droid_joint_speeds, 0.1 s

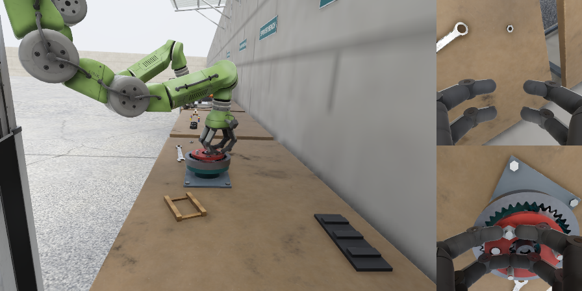R joints -18 9 41 57 135 136 -47, 534 -26 86, -3 9 -100, -97 -26 0, 12, tips 18 -14 130, 18 14 131, -18 6 128, -18 -6 128. L joints 17 -17 67 73 138 121 -11, 546 344 195, 40 13 -91, 59 72 37, 30, tips 18 23 131, 18 -23 131, -18 -22 131, -18 22 131. Torso joints 790. Base. Camera 258 -848 346, 31 91 -26, 95 -31 5

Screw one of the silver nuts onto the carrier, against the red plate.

[-0.02, 0.11, -0.36, 0.37, -0.04, -0.13, 2.31, 1.00, 0.000, 0.000, 0.000, 0.000, 0.011, 0.005, 0.000, 0.011, 0.005, 0.000, -0.015, 0.005, 0.00, 0.00, 0.00, 0.00, 0.00, 0.00, 0.00, 0.76, 0.000, 0.000, 0.000, 0.000, 0.000, 0.000, 0.000, 0.000, 0.000, 0.000, 0.000, 0.000, 0.000, 0.000, 0.000, 0.00]
